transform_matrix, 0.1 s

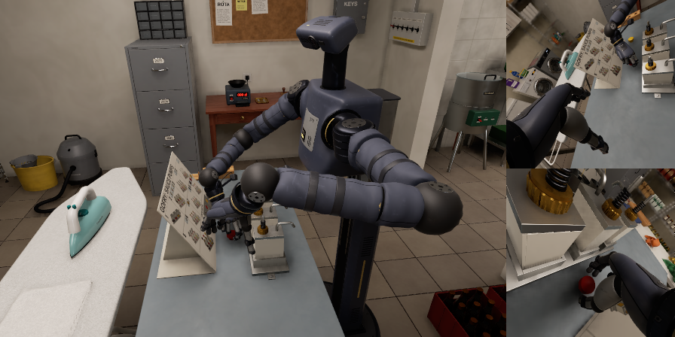R 398 1 29, 0 1 -100, -51 86 1, 49, tips 15 15 125, 24 79 125, 6 78 125, -10 40 66, -21 39 59. L 419 380 312, 0 0 -100, -57 82 0, 96, tips 15 12 123, 21 -106 124, 4 -106 125, -13 -107 122, -28 -104 102. Base. Camera 465 991 807, -14 -88 -46, -99 16 -2
right matrix: -0.858 -0.514 0.002 0.398 -0.514 0.858 0.009 0.001 -0.006 0.007 -1.000 0.029; gripper: 0.049; thumb: 0.015 0.015 0.125; index: 0.024 0.079 0.125; middle: 0.006 0.078 0.125; ring: -0.010 0.040 0.066; little: -0.021 0.039 0.059
left matrix: -0.820 -0.572 -0.001 0.419 -0.572 0.820 -0.001 0.380 0.002 -0.001 -1.000 0.312; gripper: 0.096; thumb: 0.015 0.012 0.123; index: 0.021 -0.106 0.124; middle: 0.004 -0.106 0.125; ring: -0.013 -0.107 0.122; little: -0.028 -0.104 0.102
base: 0.000 0.000 0.000

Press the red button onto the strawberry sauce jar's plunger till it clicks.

right matrix: -0.858 -0.514 0.003 0.398 -0.514 0.858 0.008 0.001 -0.007 0.006 -1.000 0.027; thumb: 0.015 0.014 0.125
left matrix: -0.820 -0.572 -0.001 0.419 -0.572 0.820 -0.001 0.381 0.001 0.000 -1.000 0.312
